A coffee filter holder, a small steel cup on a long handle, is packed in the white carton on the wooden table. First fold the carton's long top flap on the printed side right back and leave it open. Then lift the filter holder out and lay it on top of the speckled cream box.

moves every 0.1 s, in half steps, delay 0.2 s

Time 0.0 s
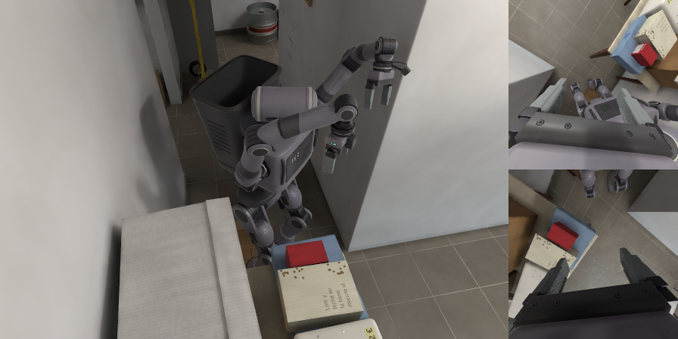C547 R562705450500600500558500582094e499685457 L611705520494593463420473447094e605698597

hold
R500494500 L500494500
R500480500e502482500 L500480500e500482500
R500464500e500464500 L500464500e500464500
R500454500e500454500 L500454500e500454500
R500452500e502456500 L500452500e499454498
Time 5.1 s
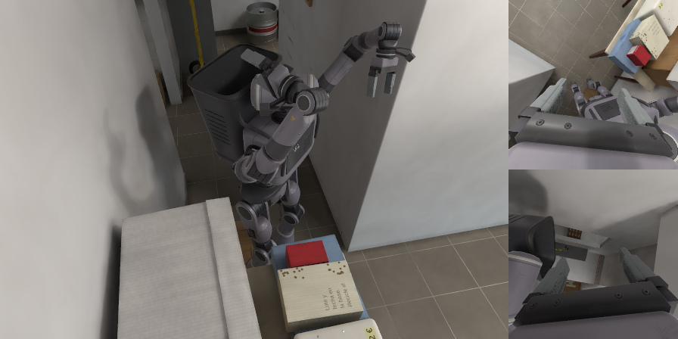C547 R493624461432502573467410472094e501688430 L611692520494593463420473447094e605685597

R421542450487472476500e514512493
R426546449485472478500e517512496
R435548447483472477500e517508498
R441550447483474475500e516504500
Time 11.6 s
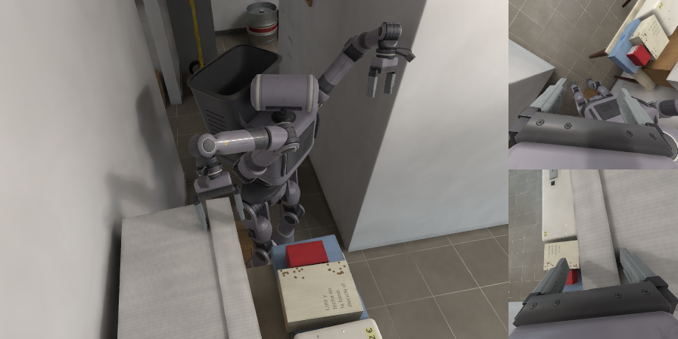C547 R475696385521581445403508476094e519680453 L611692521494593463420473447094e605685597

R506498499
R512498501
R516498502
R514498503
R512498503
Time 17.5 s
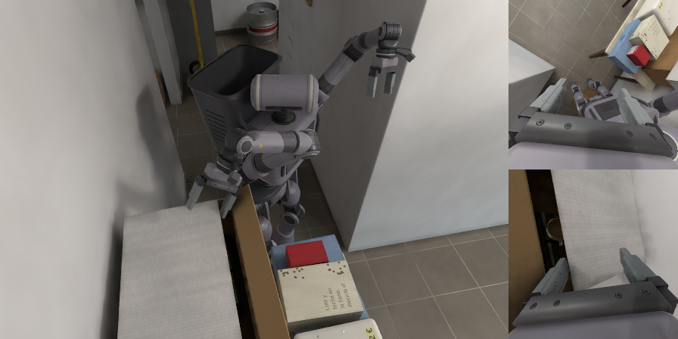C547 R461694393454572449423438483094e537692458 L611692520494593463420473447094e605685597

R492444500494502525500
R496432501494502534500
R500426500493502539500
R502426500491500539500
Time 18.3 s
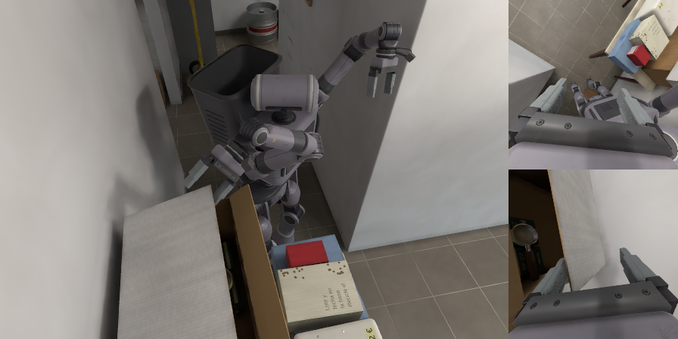C547 R460672393431544443452413490094e540696458 L611692520494593463420473447094e605685597

R445420491464492504500
R437428489461492499500
R431436487461492499500
R425440486461490499500
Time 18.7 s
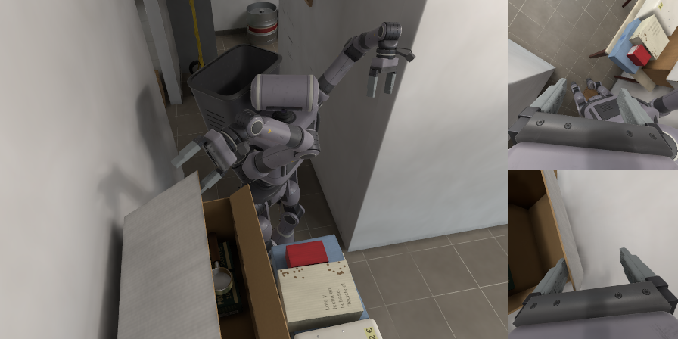C547 R454657392428526436464407503094e536691458 L611692520494593463420473447094e605685597

R421448485463490499500
R423458486467492498500
R437470487474494498500e452470503
R455478491480496499500e462480503
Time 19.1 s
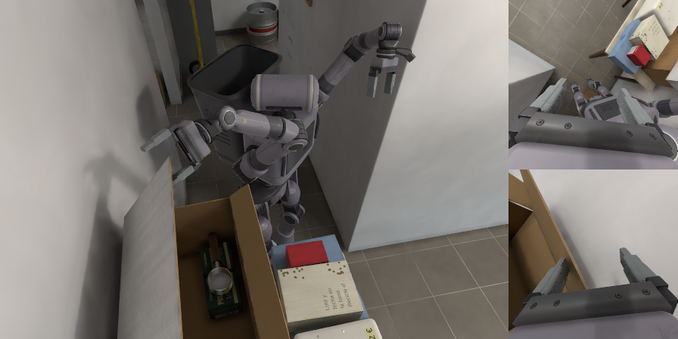C547 R438643388433506426461413529094e525681459 L611692521494593463420473447094e605685597

R476488496487498501500e481488504
hold
hold
hold
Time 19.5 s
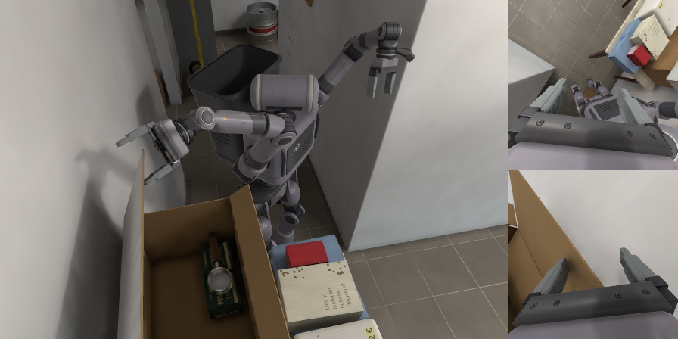C547 R428638386436495423459418540094e517677460 L611692520494593463420473447094e605685597

hold
hold
R524500495503494497500
R551502492505488495500
R580500491506482493500
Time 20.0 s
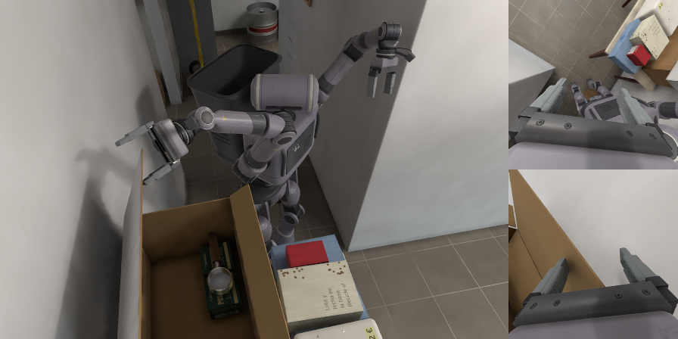C547 R428638386436495423458418540094e517677460 L611692520494593463420473447094e605685597

R595506490508478492500
R590524487514478485500
R570546484518480478500
R541564483521486474500
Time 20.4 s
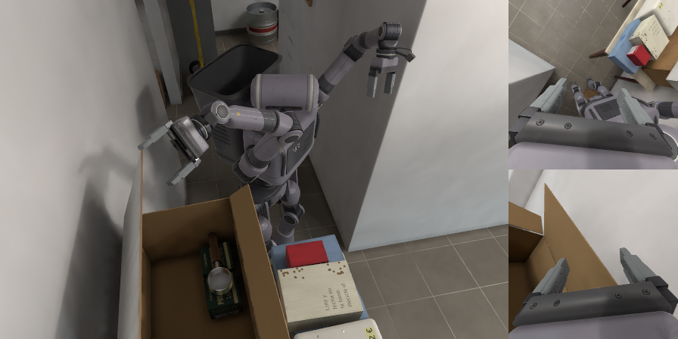C547 R445639385447502415449419529094e522678464 L611692520494593463420473447094e605685597

R516576485523492473500
R501582486525496473500
R497584489525496473500
R500582492525498473500
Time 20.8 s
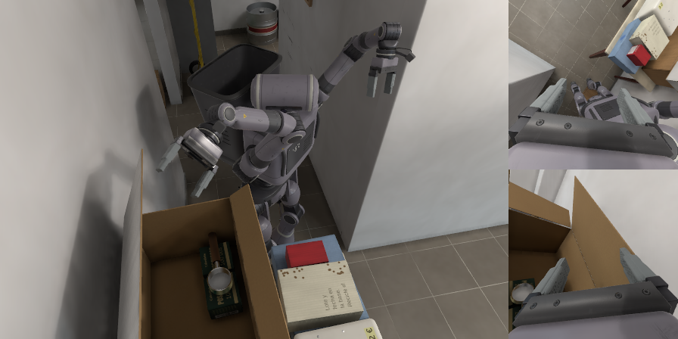C547 R452653382457525413433427512094e525680464 L611692520494593463420473447094e605685597

R503578495525498471500
R507576498525498471500
R508572500525496473500
R512572503525496473500
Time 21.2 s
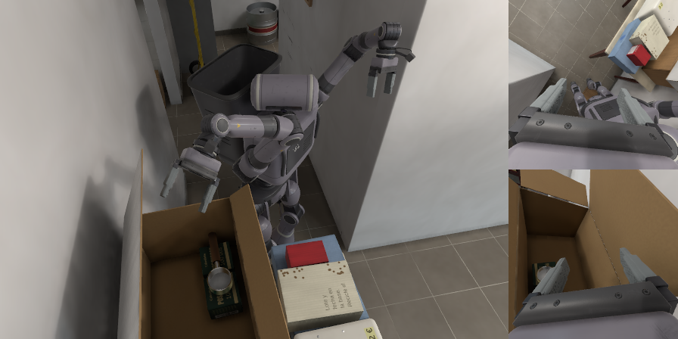C547 R453668380464545418421439501094e523679461 L611692520494593463420473447094e605685597

R513568505523498473494
R515566506524498471500
R519562509525496471480
R520558511525496473500
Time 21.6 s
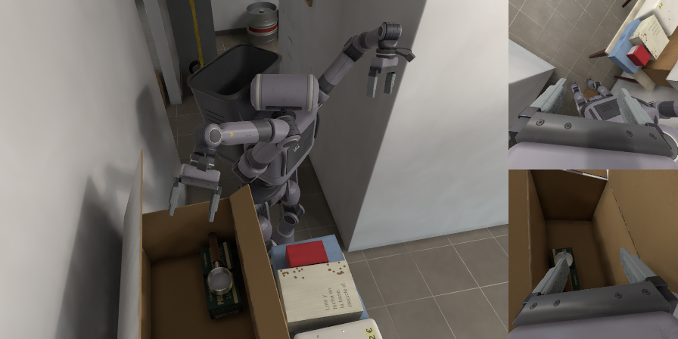C547 R455684381479567429409459489094e520679459 L611692520494593463420473447094e605685597

R521556513525498473462
R521558513525498473500
R521564513527498474500
R517578506526498479500
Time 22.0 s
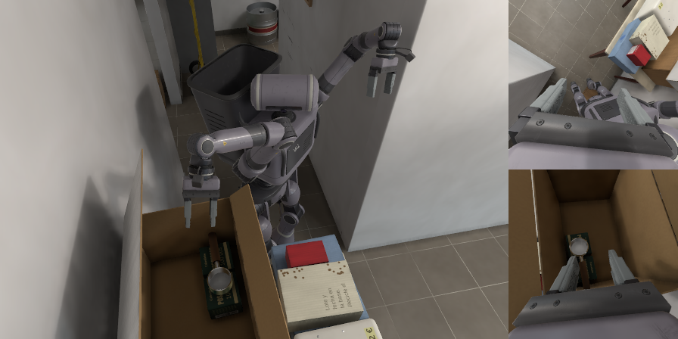C547 R459697384495582442404481482056e516678456 L611692520494593463420473447094e605685597

R513592499526500486500
R511598490523500491500
R508592483520500495500
R506574485515500497500
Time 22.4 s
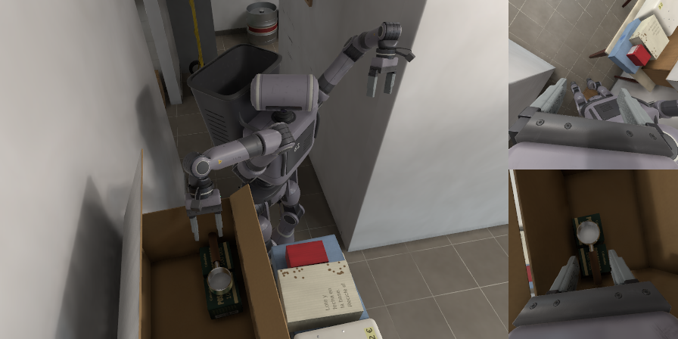C547 R463714384507591459402498479056e515679451 L611692520494593463420473447094e605685597

R502554490513500499500
R500530498
hold
hold
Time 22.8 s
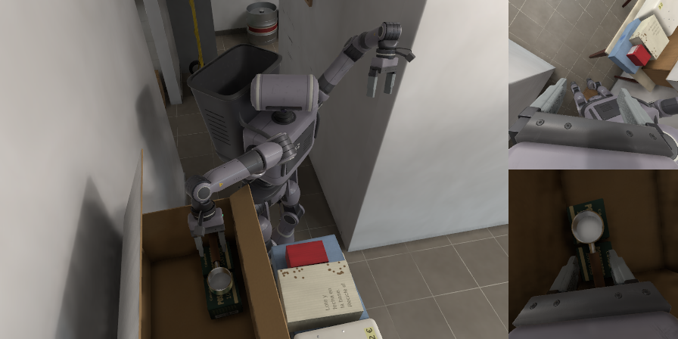C547 R464728382509595469402502479056e515683444 L611692520494593463420473447094e605685597

hold
hold
hold
Re486486515
R500500500e471468534
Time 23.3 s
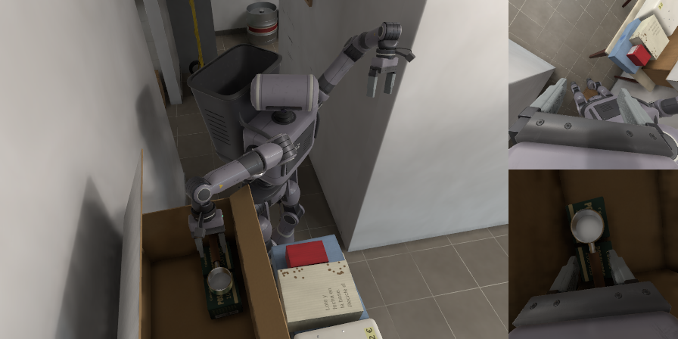C547 R464729382509595469402502479056e515683443 L611692520494593463420473447094e605685597

Re461460544
R500500500500500498500e454462545
R500502500e450466544
Re447470543
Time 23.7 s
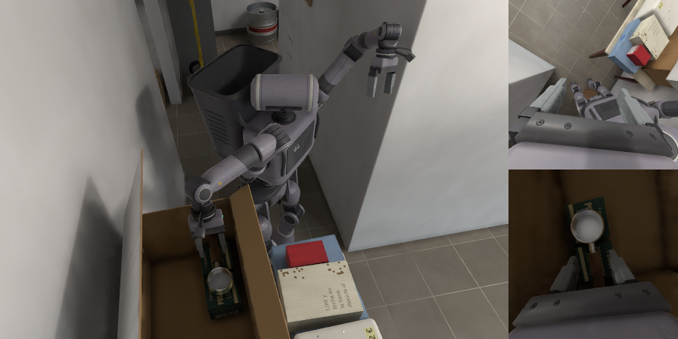C547 R464728382509595469402502479056e511678449 L611692520494593463420473447094e605685597

Re445474540
Re444478538
Re457486527
R500502500
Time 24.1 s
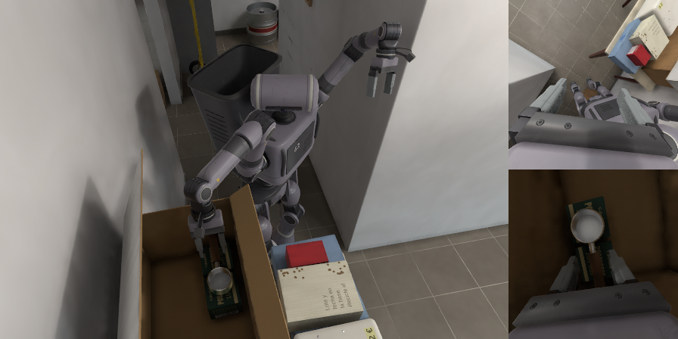C547 R464728382509594469402503479056e500672458 L611692521494593463420473447094e605685597

hold
hold
hold
R501520506506498499500e509504490
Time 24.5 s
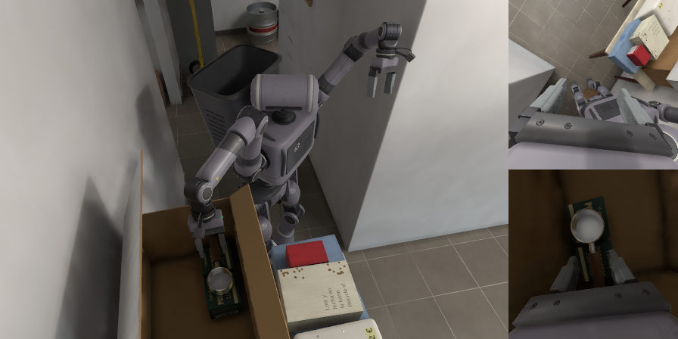C547 R464728382509594468402503479056e494670462 L611692520494593463420473447094e605685597

R503540511511496498500e518508478
R503548511511496498500e523512473
R502544511508498500500e525512473
R500538508506500499500e527514472
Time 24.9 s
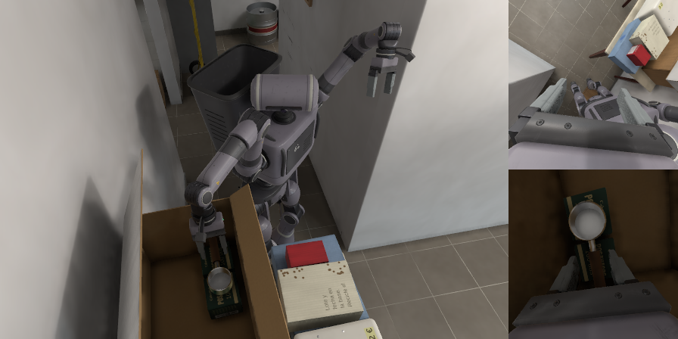C547 R464734383510596473403504477056e496671459 L611692520494593463420473447094e605685597

R501532506506500499500e527516472
R501532504506500501500e527516472
R499528504e525516475
R499518504e516510485
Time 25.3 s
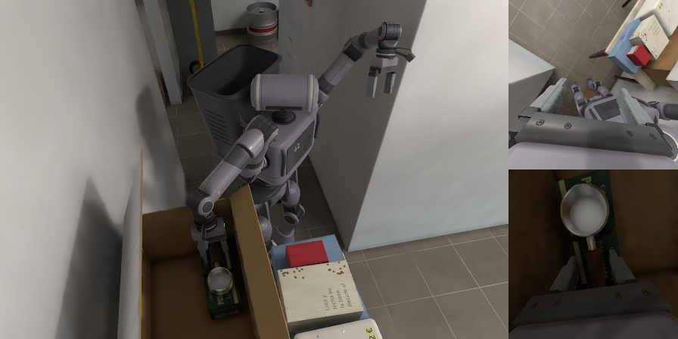C547 R464741385511597477403506477056e501674453 L611692520494593463420473447094e605685597

hold
R500500500
R500498498500500500460
R500500498502500500460
R500500500502500500460
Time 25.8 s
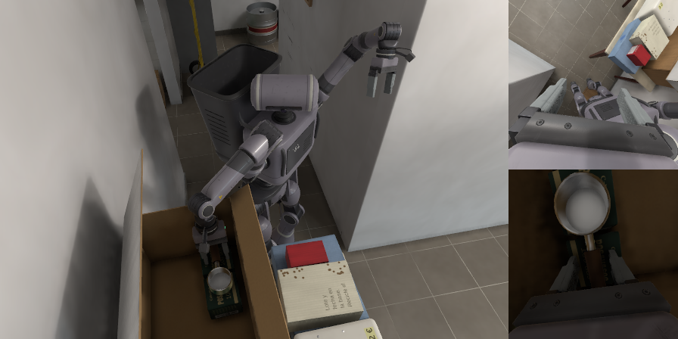C547 R464745386510597479403505477056e505676450 L611692520494593463420473447094e605685597

hold
R500500502500500500464
hold
R500500500
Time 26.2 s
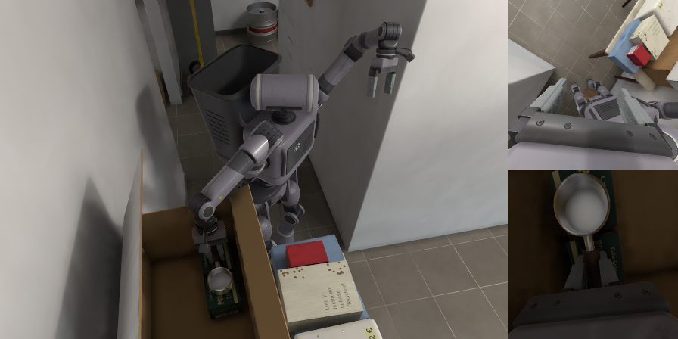C547 R464745385510597480403505477025e505676450 L611692520494593463420473447094e605685597

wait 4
R502478492496502499500
R502456484492502498500
R503436480488502499500e511502505
R505426481484502500500e517502506
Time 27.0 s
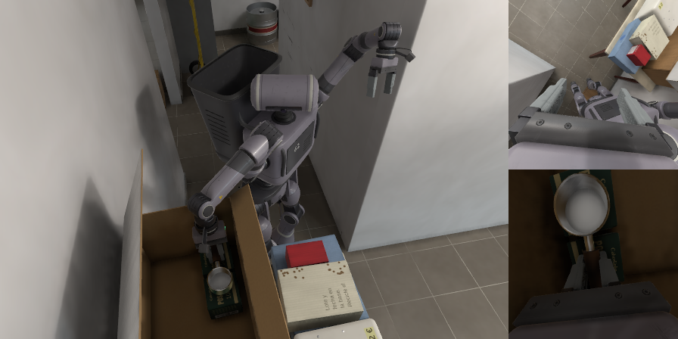C547 R465743384510597479403505478025e505676450 L611692520494593463420474447094e605685597

R506410475479502501500
R507396473477502501500
R507388473478500499500
R509386471476500498500e474484524
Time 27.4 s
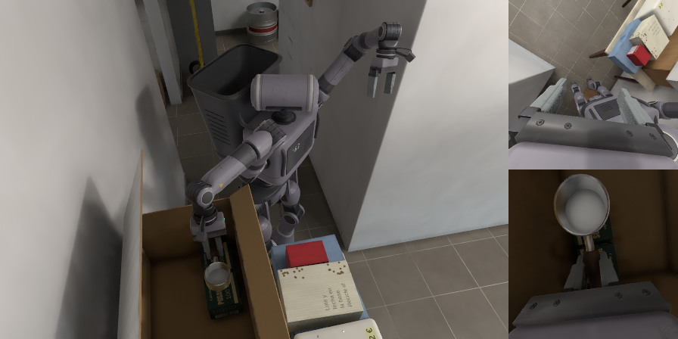C547 R465726379509594468402503479025e507676451 L611692520494593463420474447094e605685597

R515386471476498496500e470486522
R521386474478496497500e474490512
R529388480480494497500e478494505
R541390483483492496500e479494501
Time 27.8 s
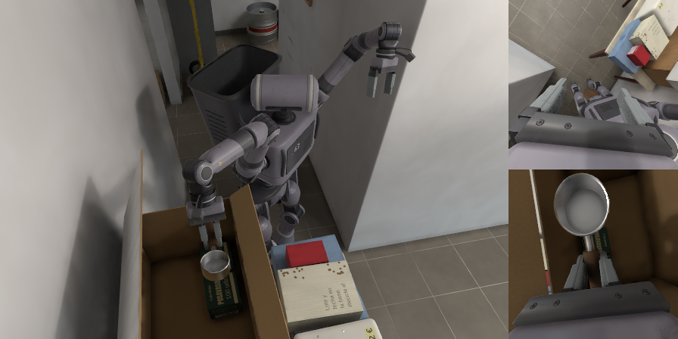C547 R468703374511588455403501478025e503673455 L611692520494593463420473447094e605685597

R552394488484490496500e479496495
R562402490486488497500e480500491
R580422493490486498500
R597444497492484498500
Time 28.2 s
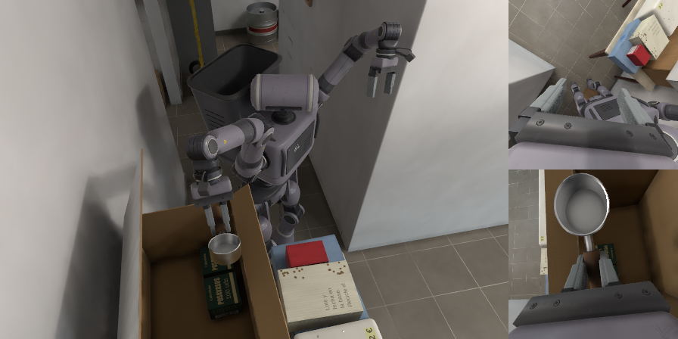C547 R477681371516583447404500472025e498672455 L611692520494593463420474447094e605685597

R611470500496482499500
R616488503498482500500
R616498505500482500500
R616504507502482500500
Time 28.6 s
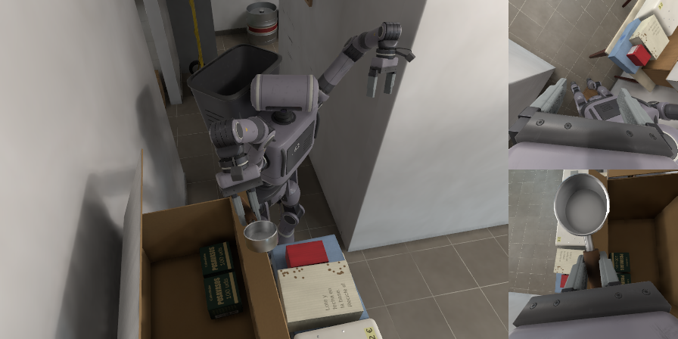C547 R497672370523582447408500461025e499674452 L611692520494593463420473447094e605685597

R611516508502482500500
R605532509500482500500
R590556509500482500500
R574576510500482500500
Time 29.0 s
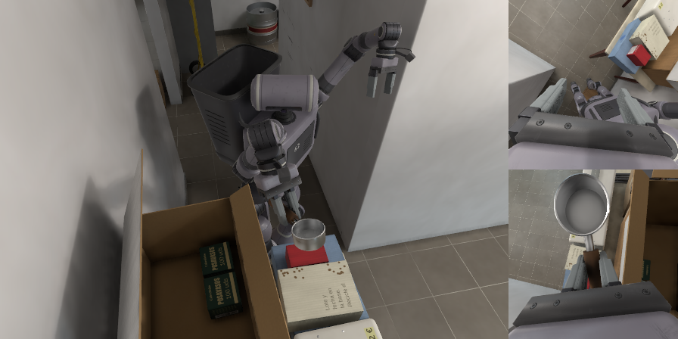C547 R521675372528583452414500449025e508676452 L611692520494593463420474447094e605685597

R553592509500484500500e556512549
R537600509500486500500e546512546
R528606511500488502500e540512540
R526606510500488502500e538516532
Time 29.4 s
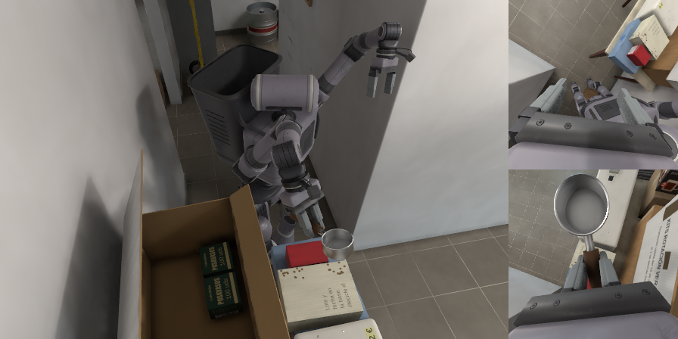C547 R535689373533584456420500440025e521679460 L611692520494593463420474447094e605685597

R526606510500486500500
R523606508502486500500
R520606509502488500500
R518606511502490500500
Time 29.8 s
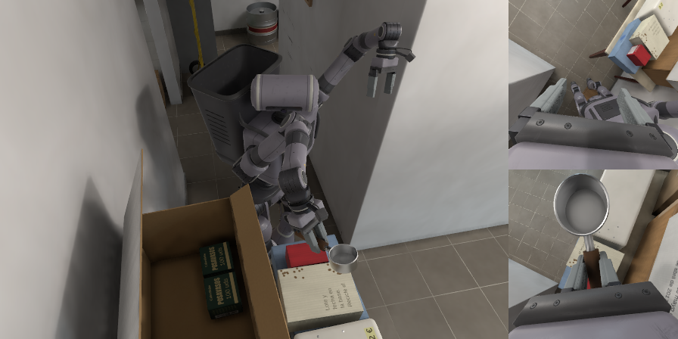C547 R542716375537585462428500431025e529682467 L611692520494593463420473447094e605685597

R514608512502492500500
R508610510504492501500e516516492
R500610510504494501500e512514484
R495608513506494501500e511516480
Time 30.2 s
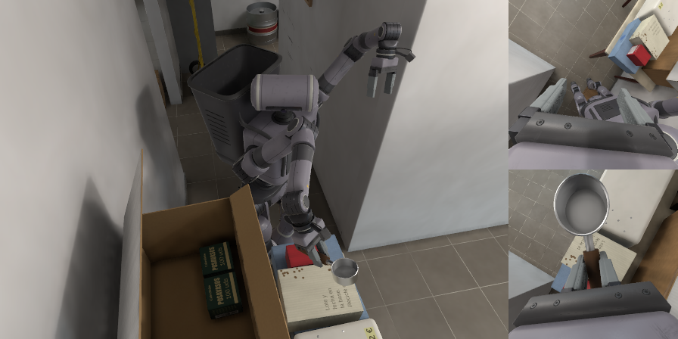C547 R545739377538586467433501426025e535687467 L611692520494593463420473447094e605685597

R491602512506496501500e510518474
R491594512506498501500e509518471
R492574508504498501500
R494552507
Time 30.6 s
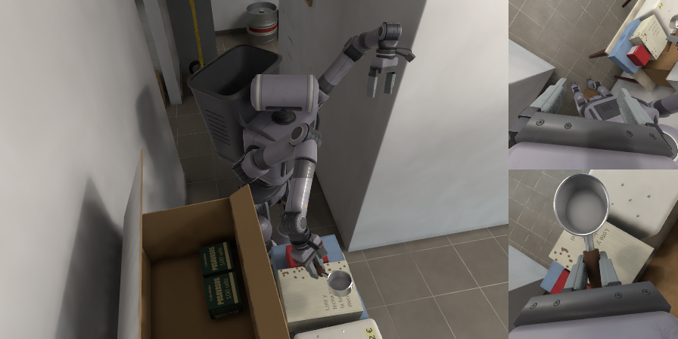C547 R544762380538588472436504424025e537690463 L611692520494593463420473447094e605685597

R497524503500500498500
R499504504500500498500
R500496502
hold
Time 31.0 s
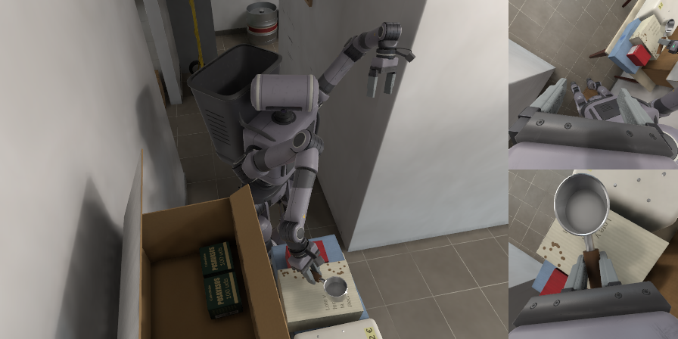C547 R543772381538589475436505423025e539693459 L611692520494593463420473447094e605685597

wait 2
R500500500
R498504501503500503500
R498508501506500508500
R498508501506500510500
R498508501506498508500
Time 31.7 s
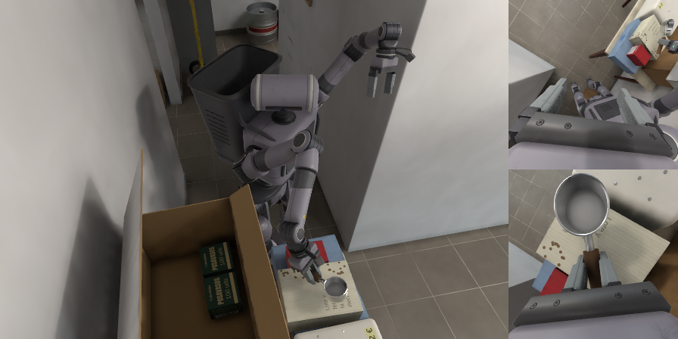C547 R543773381536590476436506423025e539694458 L611692520494593463420473447094e605685597

R497510503506498508500
R498510501506500508500
R500508502506500508500
R500508502506500508500
